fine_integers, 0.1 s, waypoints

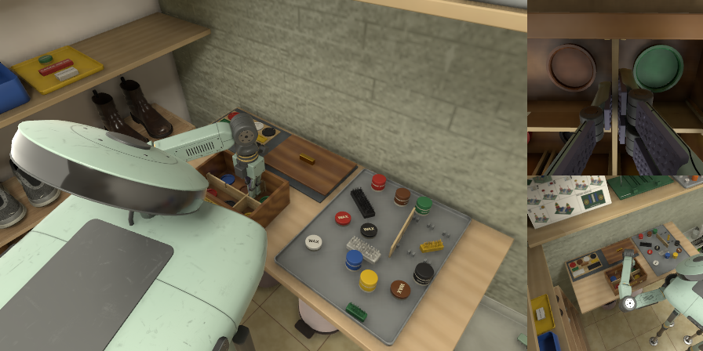R 586 70 52, 0 1 -100, -27 -96 -1, 4. Base. Camera -90 -350 864, 64 35 -69, 41 -91 -8
58597,7019,5159,-31065,4277,13,381,0,0,0

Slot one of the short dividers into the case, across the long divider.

58596,7019,5158,-31109,4334,-23,1281,1,7,1
